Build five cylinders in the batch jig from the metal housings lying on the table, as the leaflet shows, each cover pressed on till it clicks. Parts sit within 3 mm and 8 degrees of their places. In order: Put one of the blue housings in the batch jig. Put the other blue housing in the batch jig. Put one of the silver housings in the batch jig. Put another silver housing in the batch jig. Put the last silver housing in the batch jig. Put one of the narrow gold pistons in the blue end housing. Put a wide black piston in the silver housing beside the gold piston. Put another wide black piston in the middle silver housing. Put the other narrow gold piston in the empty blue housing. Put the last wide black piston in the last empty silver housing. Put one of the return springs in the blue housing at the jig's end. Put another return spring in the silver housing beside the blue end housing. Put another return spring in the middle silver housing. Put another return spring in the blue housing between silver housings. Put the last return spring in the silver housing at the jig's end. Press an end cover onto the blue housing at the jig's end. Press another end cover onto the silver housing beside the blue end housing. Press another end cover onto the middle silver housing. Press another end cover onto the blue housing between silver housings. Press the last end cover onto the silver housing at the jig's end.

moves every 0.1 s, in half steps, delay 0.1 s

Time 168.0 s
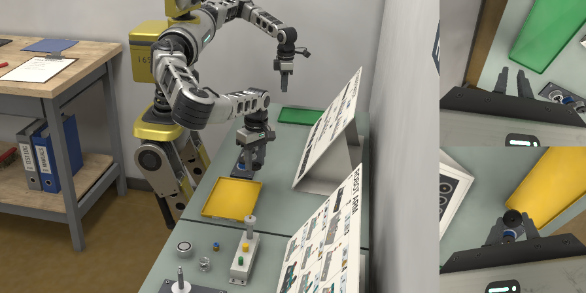C529 R530683564500600500420500440038e490609507 L568677696500600500498500400020e525606752

R514500607501496501500e604512561
R513500606503496500500
R512500607501496499500
R514500607501496499500
R514500607500494500500
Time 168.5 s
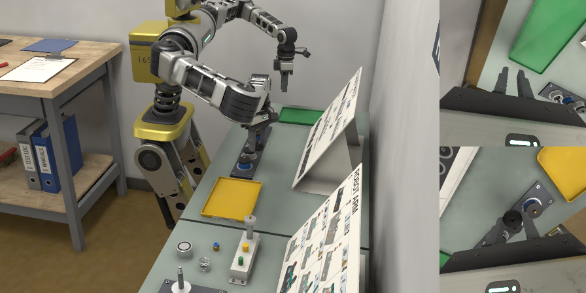C529 R534683594500600500423500436038e518614525 L568677696500600500498500400020e525606752

R513500606
R513498608501496499500
R513500608501496499500
R514500607503496500500
R513498606501496501500
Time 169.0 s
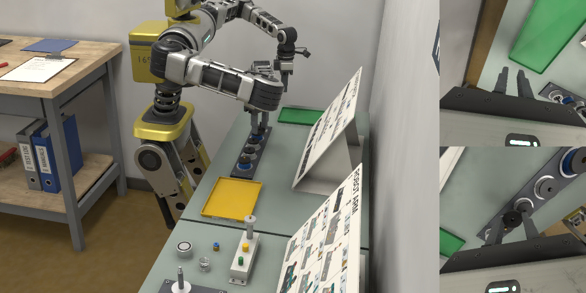C529 R538683623500600499426499433038e535618552 L568677696500600500498500400020e525606752

R513500600500496500500
R510506576501496499500
R507512549
R504510522
hold
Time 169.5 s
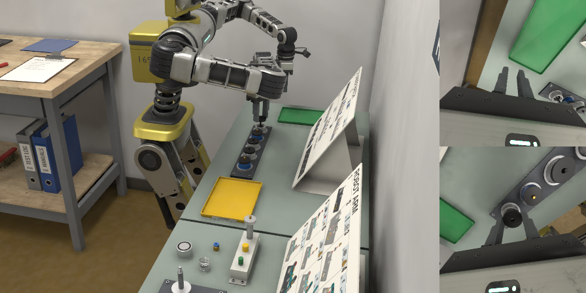C529 R541684646499600500428500431038e539621574 L568677696500600500498500400020e525606752

hold
hold
R500502500
R500506500
R499510501
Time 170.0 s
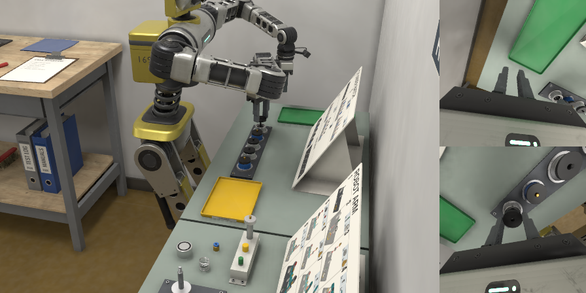C529 R541685647500600500428500431038e539621575 L568677696500600499498499400020e525606752

R499510501
R500510500
R500510500
hold
R500502500
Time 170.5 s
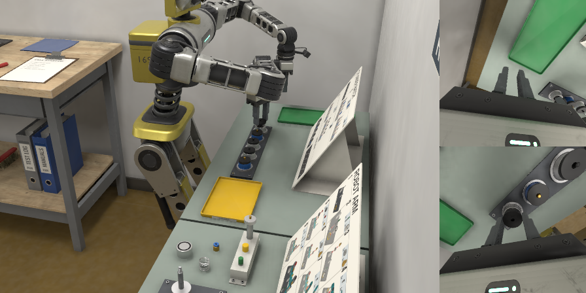C529 R541688647500600500428500431038e539622575 L568677696500600499498499400020e525606752

hold
hold
R500506500
R500510500
R501512501
R501512501
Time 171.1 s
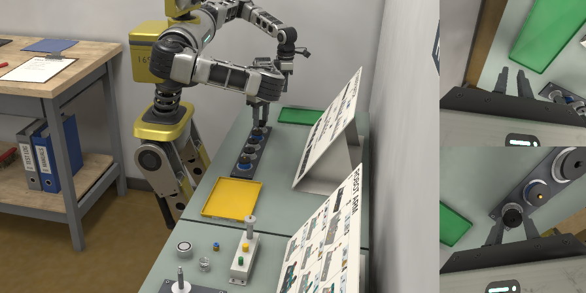C529 R541689647500600500428500431038e538623576 L568677696500600499498499400020e525606752

R500512500
R499512499
R499514499
R499518499
R499520499
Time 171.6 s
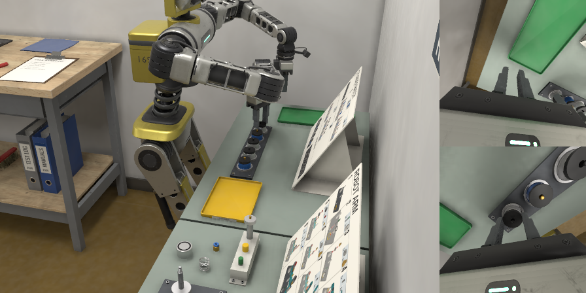C529 R541690647500600500428500431038e538624576 L568677696500600500498500400020e525606752

R500522500
hold
hold
R500512500
R500508500500500500500
R500506500
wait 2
R500500500
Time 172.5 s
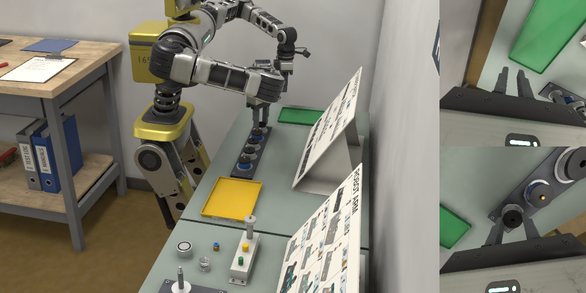C529 R541691647500600500428500430038e538624576 L568677696500600499498499400020e525606752

hold
hold
hold
R500500500500500500511
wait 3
R500494500
R500476497
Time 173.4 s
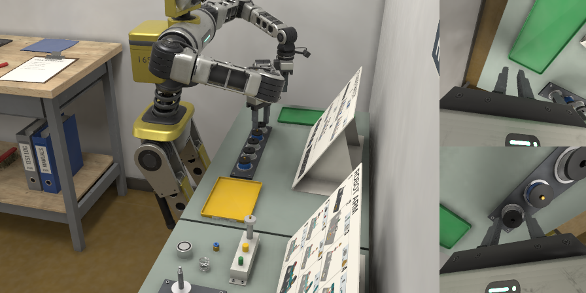C529 R541691647500600500428500430049e538624576 L568677696500600499498499400020e525606752

R496464480
R491468444500496500500
R487478413500494500500
R485488400500494500500
R482494398499494501500
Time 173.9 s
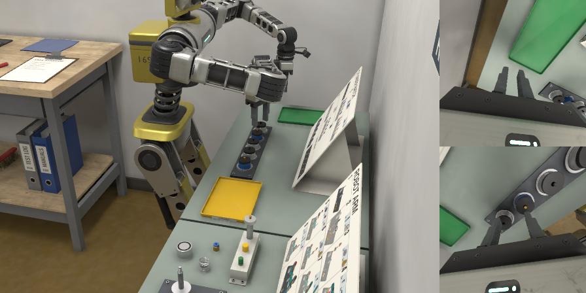C529 R539684636500600500430500429049e538619564 L568677696500600499498499400020e525606752

R481494395499494501500
R481494395499494501500
R481496395499494501500
R481496395499492501500
R481496395500492500500
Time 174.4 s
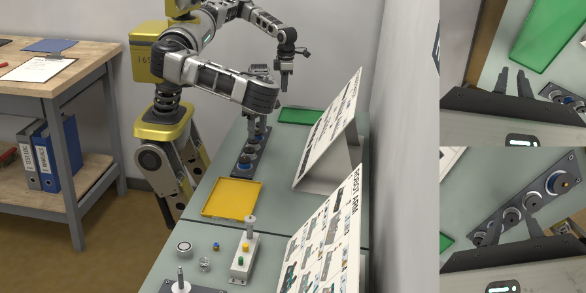C529 R534682608500600500434500425049e528615537 L568677696500600499498499400020e525606752

R481496395499494499500
R483494396497494500500
R483494396499494501500
R483494396499494501500
R483494396500494500500
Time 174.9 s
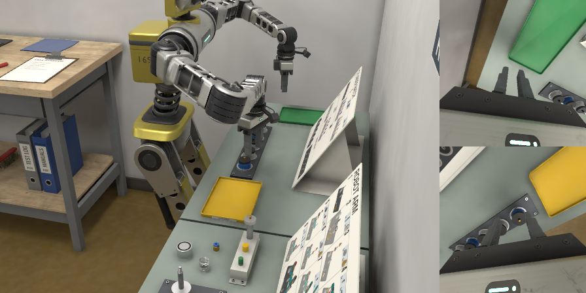C529 R529680579500600500439500421049e504610513 L568677696500600499498499400020e525606752

R483494396500494500500
R481494395499494501500
R481494395497494500500
R483494396497492500500
R483496396499492501500
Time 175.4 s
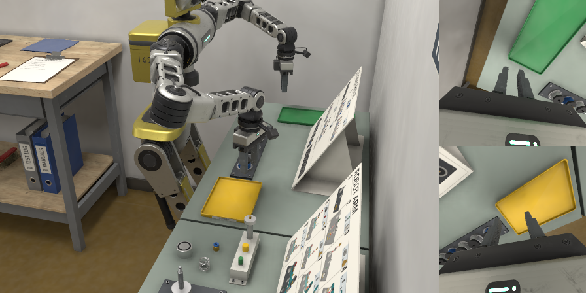C529 R524679550500600500444500417049e472606503 L568677696500600499498499400020e525606752

R485496406500494500500
R488496427500496500500
R490496451
R496498478
R500500494
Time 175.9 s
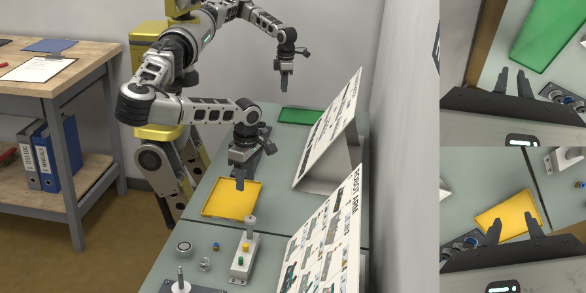C529 R520677528500600500448500415049e454605504 L568677696500600499498499400020e525606752

hold
hold
hold
R500500500500498500500
hold
hold
